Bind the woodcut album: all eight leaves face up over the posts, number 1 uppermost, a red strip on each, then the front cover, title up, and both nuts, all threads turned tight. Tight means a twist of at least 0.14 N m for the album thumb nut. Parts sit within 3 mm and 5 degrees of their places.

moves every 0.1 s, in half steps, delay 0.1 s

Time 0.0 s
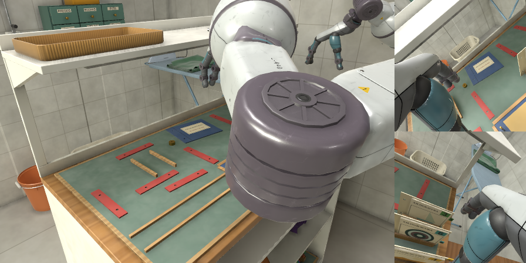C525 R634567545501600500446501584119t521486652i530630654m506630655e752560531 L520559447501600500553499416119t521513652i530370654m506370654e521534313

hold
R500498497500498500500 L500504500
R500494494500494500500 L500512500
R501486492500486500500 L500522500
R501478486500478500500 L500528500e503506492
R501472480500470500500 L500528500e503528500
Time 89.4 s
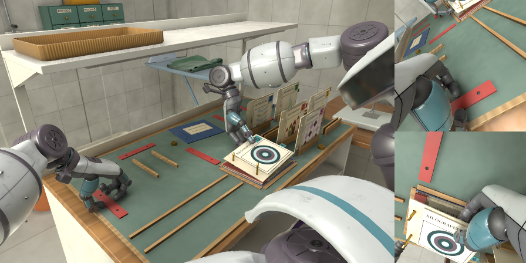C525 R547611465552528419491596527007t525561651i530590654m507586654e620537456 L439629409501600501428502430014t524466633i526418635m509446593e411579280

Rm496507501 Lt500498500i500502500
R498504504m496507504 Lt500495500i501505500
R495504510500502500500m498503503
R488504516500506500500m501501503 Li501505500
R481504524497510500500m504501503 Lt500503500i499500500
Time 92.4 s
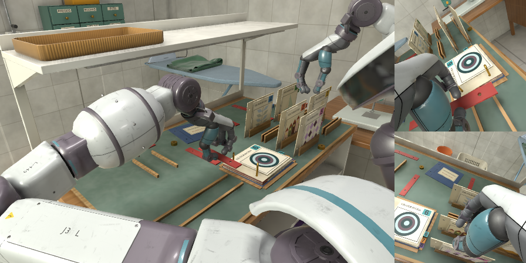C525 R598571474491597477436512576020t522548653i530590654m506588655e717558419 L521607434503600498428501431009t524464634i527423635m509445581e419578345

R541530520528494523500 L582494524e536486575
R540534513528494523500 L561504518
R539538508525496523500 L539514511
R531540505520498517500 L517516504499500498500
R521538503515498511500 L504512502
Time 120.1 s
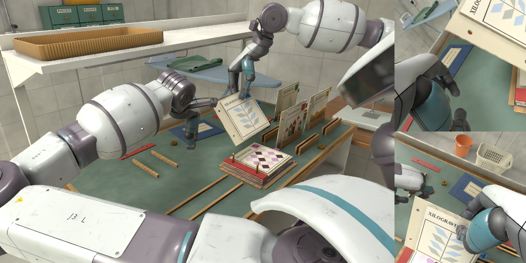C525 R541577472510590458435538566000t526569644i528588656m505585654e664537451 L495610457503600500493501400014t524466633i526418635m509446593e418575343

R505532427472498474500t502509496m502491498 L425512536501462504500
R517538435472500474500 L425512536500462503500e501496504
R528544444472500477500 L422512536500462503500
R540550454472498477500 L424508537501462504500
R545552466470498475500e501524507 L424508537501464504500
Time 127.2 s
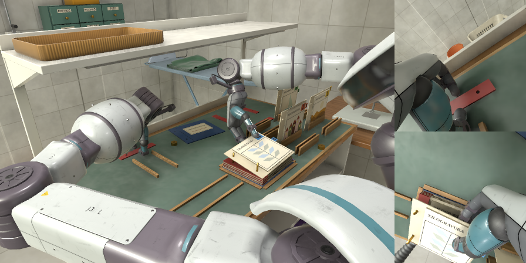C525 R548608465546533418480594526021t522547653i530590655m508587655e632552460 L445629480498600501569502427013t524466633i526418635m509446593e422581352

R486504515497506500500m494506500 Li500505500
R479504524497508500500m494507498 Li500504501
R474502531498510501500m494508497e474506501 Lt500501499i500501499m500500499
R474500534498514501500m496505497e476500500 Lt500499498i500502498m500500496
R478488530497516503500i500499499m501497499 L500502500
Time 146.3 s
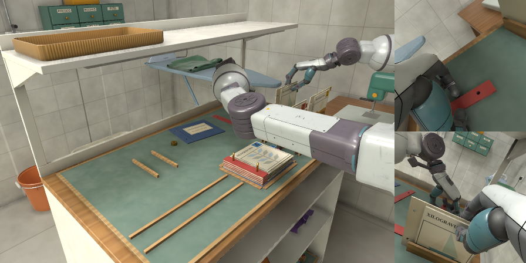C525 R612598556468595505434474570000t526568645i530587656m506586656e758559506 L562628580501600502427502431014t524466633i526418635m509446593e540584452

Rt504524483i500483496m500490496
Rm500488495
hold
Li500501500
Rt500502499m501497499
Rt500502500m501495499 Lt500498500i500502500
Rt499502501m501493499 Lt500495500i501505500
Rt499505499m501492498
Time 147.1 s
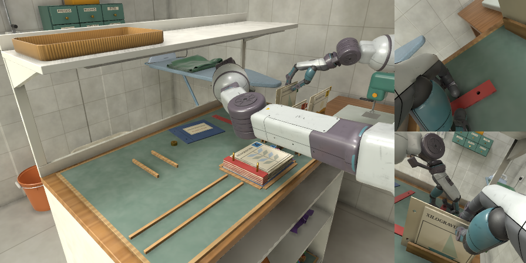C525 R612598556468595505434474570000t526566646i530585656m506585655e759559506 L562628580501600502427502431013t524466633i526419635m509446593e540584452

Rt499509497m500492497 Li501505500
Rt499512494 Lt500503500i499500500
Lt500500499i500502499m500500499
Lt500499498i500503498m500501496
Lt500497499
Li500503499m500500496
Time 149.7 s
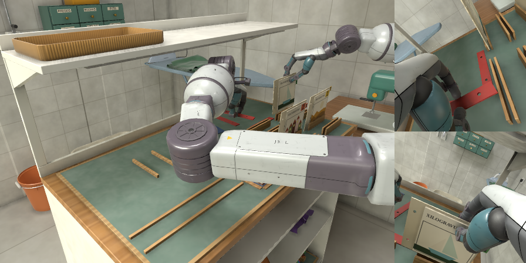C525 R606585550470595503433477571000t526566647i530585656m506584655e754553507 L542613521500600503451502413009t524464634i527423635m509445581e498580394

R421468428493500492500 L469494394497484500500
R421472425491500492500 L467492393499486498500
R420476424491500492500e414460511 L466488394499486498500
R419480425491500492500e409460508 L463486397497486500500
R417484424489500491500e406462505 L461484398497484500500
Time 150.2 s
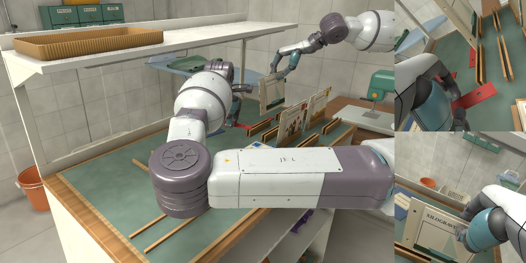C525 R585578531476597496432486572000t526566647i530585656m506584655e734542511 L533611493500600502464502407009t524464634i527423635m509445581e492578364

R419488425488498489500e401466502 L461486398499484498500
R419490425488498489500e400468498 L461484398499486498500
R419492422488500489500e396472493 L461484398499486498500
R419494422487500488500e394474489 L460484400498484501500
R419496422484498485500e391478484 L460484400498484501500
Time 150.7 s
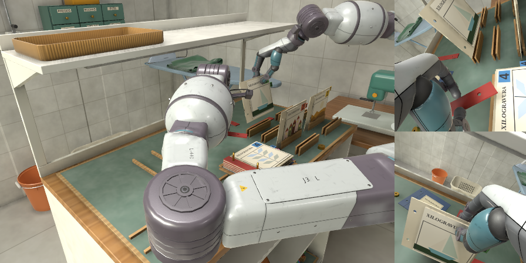C525 R564575510486598485431501573000t526566647i530585656m506584655e708533511 L523607466500600502478501403009t524464634i527423635m509445581e494574333

R422498422483498483500e389482480 L460486400499484498500
R425502420481500485500e391488476 L459490398499484498500
R432504416479500482500e393492472 L460492397499486498500
R444508411477498480500e398502472 L460492397497486500500
R462514408475498477500e414508474 L461492398497484500500
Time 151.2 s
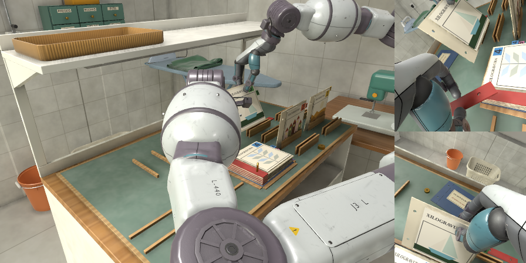C525 R545575488502595468433525570000t526566647i530585656m506584655e679529505 L512603438500600501492501400009t524464634i527423635m509445581e504569303

R483522408473500476500e432514480 L461494401500484500500
R506526413472500477500e453518488 L466494410500486500500e559496416
R525530417470498475500e473522497 L471496422497488500500
R539540429470498475500 L480498443497492500500
R544550441472498474500 L487498467
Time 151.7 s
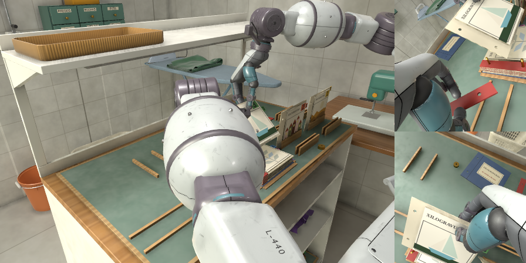C525 R546581463522581446441556559000t526566647i530585656m506584655e663533501 L503602415500600501505501400009t524464634i527423635m509445581e520566279

R543556455471498473500 L494500487500498500500
R539558469469498474500
R529558485469498474500e489564512
R517556501471498473500e480560504
R497552521472498474500e461562495
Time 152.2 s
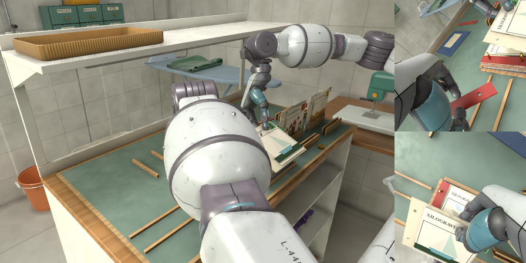C525 R556594453540557428457581540000t526566647i530585656m506584655e660547504 L502602412500600501506501400009t524464634i527423635m509445581e523566275

R479546540472500474500e447562485
R467536553475500477500e439556476
R462528554477498480500e434548467
R469516543485498486500e443528468 L500498500
R478510527492498491500e459518475
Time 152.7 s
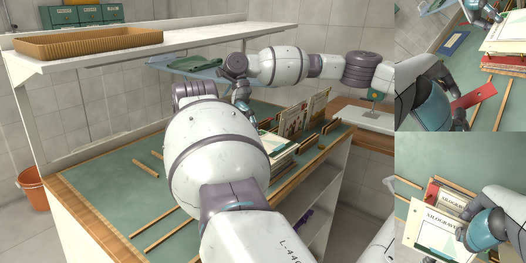C525 R549603464549528418476595517000t526566647i530585656m506584655e643563498 L502602412500600501506501400009t524464634i527423635m509445581e523566276

R492504512496500495500e481506487
R498502504
hold
hold
R499502498
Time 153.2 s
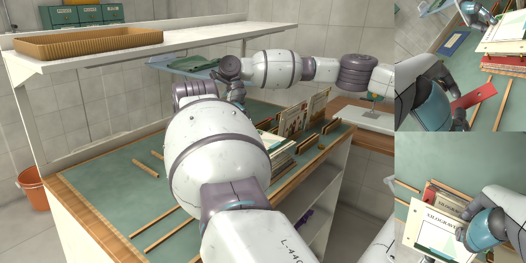C525 R548604466550525417478596516000t526566647i530585656m506584655e641564496 L502602412500600501506501400009t524464634i527423635m509445581e523566275

R497506500502500499500
R497510500506500495500
R497512500508500491500
R496510498509500489500 Lt502496499i500503499
R494510500512500489500
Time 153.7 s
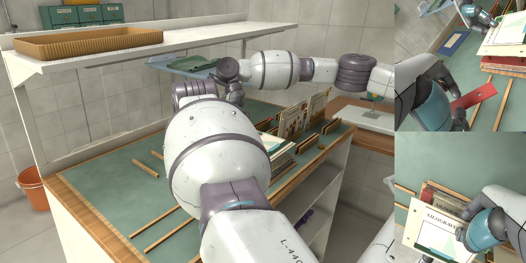C525 R548606466551526418482596520000t526566647i530585656m506584655e639564495 L502602412500600501506501400009t524464634i527423635m509445581e523566275

R496506498511500491500
R497502497508500493500
Rt502507494m500498499
Rt503510491m500496498
Rt503512489m500494497
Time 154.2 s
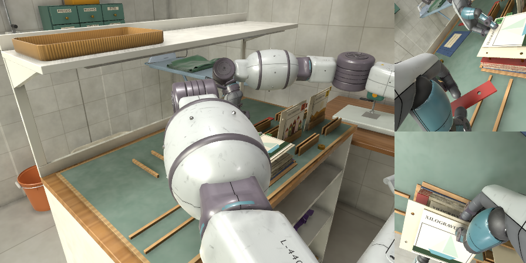C525 R547607466552529420488596526000t526566646i530584656m506586655e635562492 L502602412500600501506501400009t526464634i526423636m509445581e523566276

Rt503516488m500493497
Rt503520488m500492497
R500498500t502517492m500492498
R500496500
R500490500
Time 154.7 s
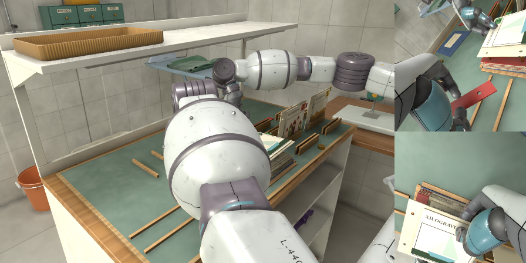C525 R547606466553529420488596526000t526566645i531584656m506585654e635562492 L502602412500600501506501400009t526464634i526423636m509445581e523566275

R500484500
R502482499497500500500 Lt499497498
R503484500497500503500
R504488502492500507500
R507494502489500509500
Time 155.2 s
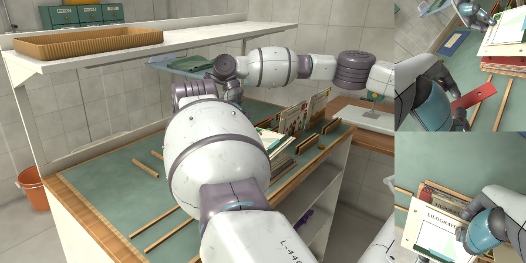C525 R547603466552528419486596525000t526567645i530585656m505584654e636561493 L502602412500600501506501400009t525464633i526423636m509445581e523566275

R507502502489500509500
R506504500494502508500
R503502500495502504500
hold
R499500498
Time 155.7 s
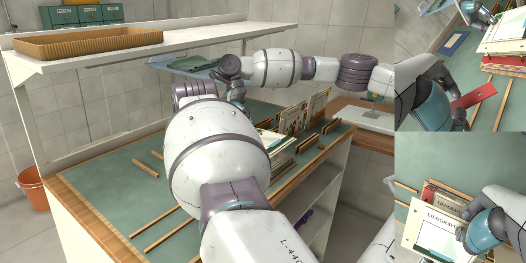C525 R548603466550526417480596518000t526566645i530585656m505584654e640564496 L502602412500600501506501400009t525464633i526423636m509445581e523566275

Re499490498
hold
hold
hold
Re498518501
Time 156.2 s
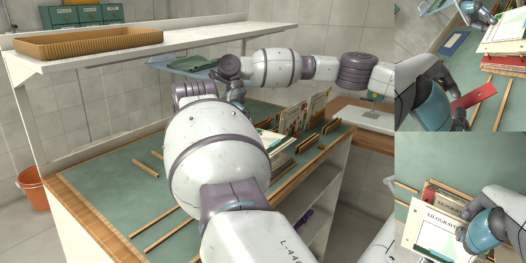C525 R548603466550526417480596518000t526567645i530585656m505584654e640563496 L502602412500600501506501400009t525464633i526423636m509445581e523566276

Re500538503
Re498548501
Re496546498
hold
hold
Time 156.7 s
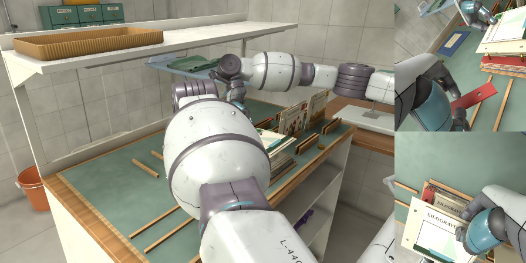C525 R548603466550526417480596518000t526567645i530585656m505584654e640571496 L502602412500600501506501400009t525464633i526423636m509445581e523566276

hold
R498502501501500502500
R498504501e501490502
R498508501504498502500e500480500
R497512500508498501500e499476498
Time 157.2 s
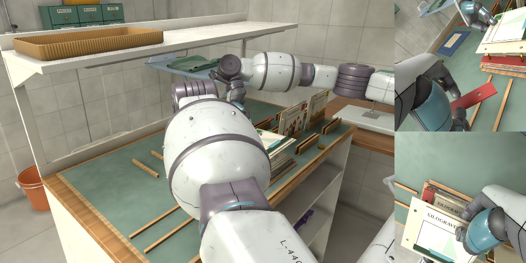C525 R548604466550528418479596520000t526567645i530585656m505584654e640570496 L502602412500600501506501400009t525464633i526423636m509445581e523566276

R496512498511500498500e497474497
R496510498513500497500e492472494
R496506498512500495500e489472491
R497500497506500495500e489476491
R499502498503500497500e496488495 Lt500497499i501504498
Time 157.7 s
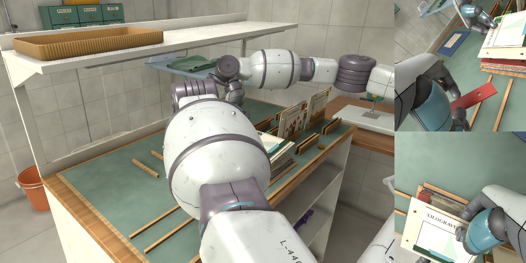C525 R547606466551533421482594528000t526567645i530585656m505583654e639564495 L502602412500600501506501400009t525464633i526423636m509445581e523566276

Re499494498
hold
hold
R499500498503500497500
R499502498503500495500
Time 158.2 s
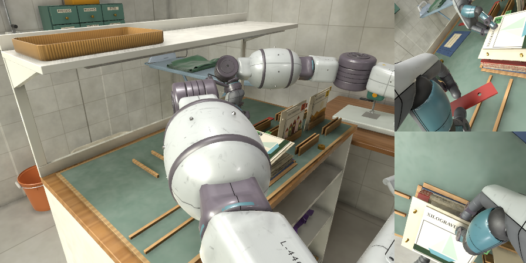C525 R547607466552534421483594529000t526567645i530585656m505583654e638563494 L502602412500600501506501400009t524464633i527423635m509445581e523566276

R499502496506500492500
R499504496508500491500
R499504496506500492500
R499504496506500495500
hold
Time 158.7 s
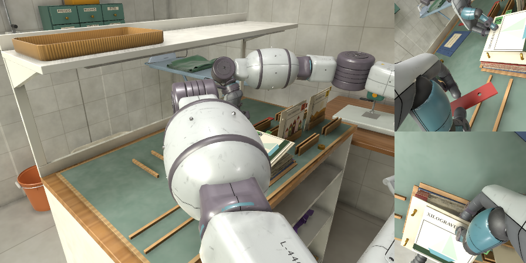C525 R547608465554535423490593535000t526567645i530585656m505584654e635561491 L502602412500600501506501400009t524464633i527423635m509445581e523566276

R499498498502500499500
hold
R500500500
hold
hold
Rt495479508i500503500m500508500
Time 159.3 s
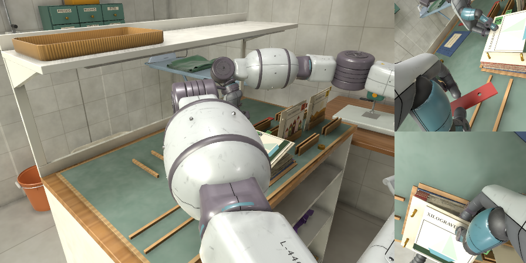C525 R547608465554535424490593536000t526567645i530585656m505583654e634561491 L502602412500600501506501400009t524464633i527423635m509445581e523566276

Rt492468510i500504500m500511499
Rt491464510i500505500m500511499
Rt496482504i500505500m500508500
Rt502507498i500501500m500507502
Rt504517496i500497500m500504503
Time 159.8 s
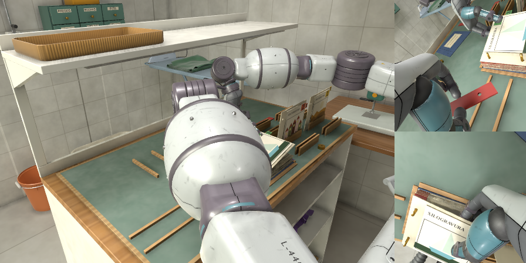C525 R547607465554535424490593536035t518534655i530590656m506589653e634561491 L502602412500600501506501400009t524464633i527423635m509445581e523566276

Rt504516496i500496500m500500503
Rt502509498i500495500m500498503
Rt501505499i500494500m499497502
Ri500493500m499497501
Ri500494499m499498498
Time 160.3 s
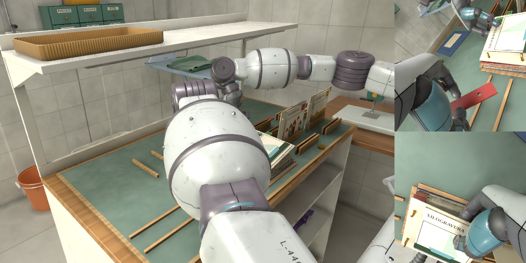C525 R547608465554535424490593536013t523552651i530585656m505587657e634561491 L502602412500600501506501400009t524464633i527423635m509445581e523566276

Ri500497499m500501498
Ri500502499m501502498
Ri500507499
Ri500510500
Ri500510501m500502500
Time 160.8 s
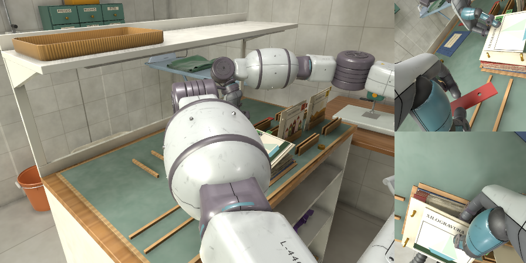C525 R547607465554535423490593536013t523553651i530586655m505587654e634561491 L502602412500600501506501400009t524464633i527423635m509445581e523566276

Ri500504501m500503500
Ri500497501m500504501
R497500503500502500500i500494500m500504501 L503500503500502500500
R494500508i500495500 L509500508500508500500
R488502516500504500500i500497500m500503501 L521502518499516498500
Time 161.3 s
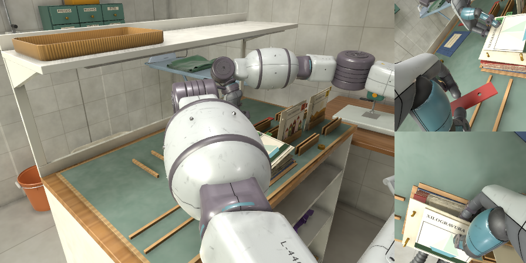C525 R547607465554535423491593536015t523553651i530590656m505588654e634561491 L502602412500600501505501400009t524464633i527423635m509445581e523566276

R480502523500508500500m500502501 L534504526499524498500
R475500530498512501500i500498499m500500501 L543504534499530498500
R474498531498514501500m500497499 L551504540500536497500
R475494532500516503500i500498499e488496489 L554504543499538496500
R478494533500518506500m500497498e499494498 L552504542499538496500
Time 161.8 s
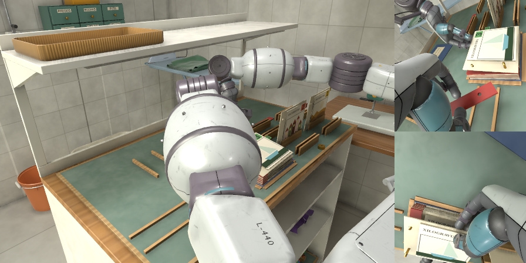C525 R541607471547535419493593536014t523553651i530586656m505590656e631562488 L512603419501600500482500402009t524464633i527423635m509445581e517567283

R489498533503514513500t500499501i500501501m500497499 L554502540500538497500
R504510531510510518500t499497501i500503500m500499499 L555502542500538497500
R516520531518504521500t499496502m500501501 L557502543499538496500
R525530529524498524500i500503499 L557504543499538496500
R531526523527494524500t499497501 L551508540499536496500
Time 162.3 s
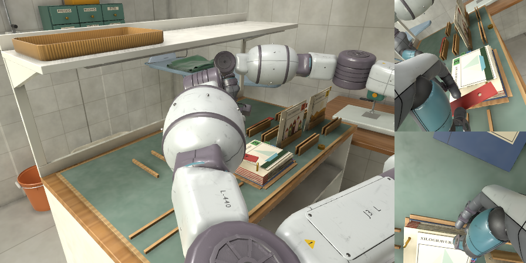C525 R540610480533548419484588545017t522550652i530588655m505588654e642560497 L528603431504600499446501416009t524464633i527423635m509445581e504569303

R539514517528494526500e589472550 L544512536500534497500
R543498513528494526500e595462545 L535516528500526497500
R549484513528494526500e592458539 L526520517499516498500
R546468519527494524500e587454530 L515520508499508498500
R539456527527494524500e581454522 L505516503500504500500
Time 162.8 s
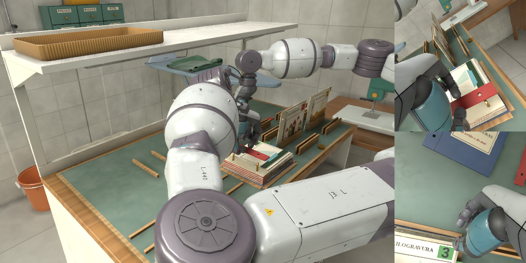C525 R549613485525571434464570562020t522548653i530590655m505588655e661552506 L537607439505600497429502430009t524464633i527423635m509445581e499570314

R533446538527494524500e578454517 L500510500
R531438542527494524500
R534436542527494524500
R539434538528494523500
R545436533530494525500e587464506
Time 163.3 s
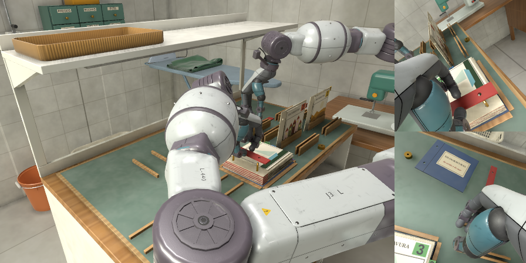C525 R558599495510589456447542574020t522548653i530590655m505588655e682541511 L538609439505600497427502431009t524464633i527423635m509445581e499571315

R548438524528492526500e593466503
R559448515527492524500e602472501
R569458503527494524500 L500500500
R579468490527494524500
R588476479525494523500
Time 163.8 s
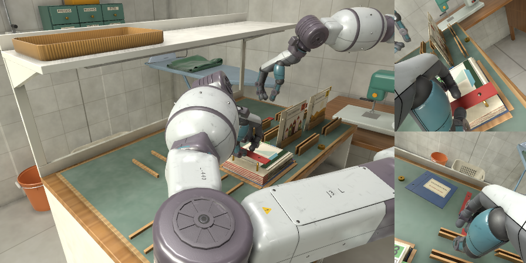C525 R573584502488598484436505577020t522548653i530590655m505588655e714533511 L538609439505600497427502431009t524464633i527423635m509445581e499571315

R593488469524494521500e618508489
R593500464523494520500e614514485
R576512468519494515500
R554520477513496512500
R528522486
